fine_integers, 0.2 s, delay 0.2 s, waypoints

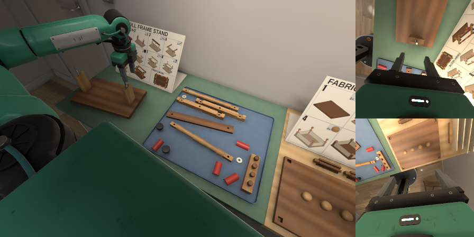R 462 -319 388, 0 0 -100, 0 -100 0, 110. L 450 562 204, -2 5 -100, 95 30 0, 54. Base. Head 37 53. Camera 113 45 651, 48 36 -80, 60 -80 0
46192,-31892,38760,31406,-1,-35,11000,44998,56208,20406,-18338,-24907,-455,5415,0,0,0,6389,9215

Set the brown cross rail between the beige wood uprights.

46165,-31847,38785,31416,-1,-17,11000,48142,46180,20412,-18357,-25011,-300,5415,7,-3,-3,6363,9209
